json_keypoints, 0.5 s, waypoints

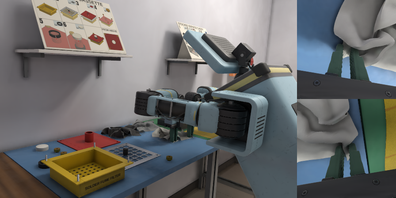R 471 -157 14, 1 0 -100, 0 -100 0, 11. L 487 -21 14, 0 -1 -100, 1 -100 1, 14. Base. Camera -237 998 410, 66 -74 -15, -74 -67 4
{"right": {"points": [470.6, -156.9, 133.6, 471.4, -141.6, 13.6, 471.5, -172.9, 13.7]}, "left": {"points": [486.8, -19.6, 133.6, 487.4, -37.7, 13.8, 487.2, -3.8, 13.4]}, "base": [0.0, 0.0, 0.000]}

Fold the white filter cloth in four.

{"right": {"points": [471.3, -156.8, 130.6, 471.4, -143.0, 10.5, 471.5, -172.9, 10.8]}, "left": {"points": [487.1, -18.4, 129.6, 487.2, -33.1, 9.8, 487.1, -6.0, 9.5]}, "base": [-0.2, 0.2, 0.000]}
